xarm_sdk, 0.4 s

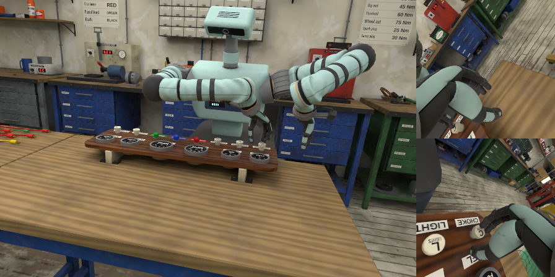R 347 152 101, -1 0 -100, -59 81 0, 36, tips 13 15 104, 20 63 105, 5 64 105. L 407 299 120, 0 0 -100, 97 -25 0, 36, tips 13 -15 104, 19 -64 105, 5 -64 105. Base. Camera 1294 146 390, -94 -17 -30, -20 98 6
right.set_servo_cartesian([347.1, 151.7, 100.9, 179.8, -0.3, -144.0])
right.set_gripper_position(378)
right.move_thumb(12.9, 15.0, 104.3)
right.move_index(20.2, 63.1, 104.9)
right.move_middle(5.4, 63.8, 105.5)
left.set_servo_cartesian([407.0, 299.1, 119.5, 179.7, -0.1, 75.7])
left.set_gripper_position(384)
left.move_thumb(12.6, -14.7, 104.3)
left.move_index(19.4, -63.7, 105.1)
left.move_middle(5.3, -63.7, 104.8)
base.move(0.0, 0.0, 0.0)

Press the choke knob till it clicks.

right.set_servo_cartesian([348.6, 150.8, 100.2, 179.9, -0.4, -143.9])
right.set_gripper_position(380)
right.move_thumb(12.7, 15.3, 104.3)
right.move_index(20.1, 63.4, 104.9)
left.set_servo_cartesian([407.1, 299.3, 119.5, 179.7, 0.0, 75.7])
left.move_thumb(12.7, -14.8, 104.3)
left.move_index(19.4, -63.8, 105.3)
left.move_middle(5.3, -63.8, 104.8)
base.move(0.0, 0.2, 0.0)
